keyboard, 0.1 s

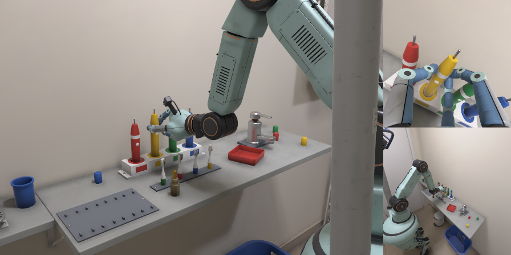R -101 328 999, -71 25 66, 69 1 73, 18, tips 0 -28 146, 8 8 142, -7 8 142. Base. Camera 466, 0 31 95, 100 -1 0

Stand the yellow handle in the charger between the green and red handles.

> f4 w1 x15
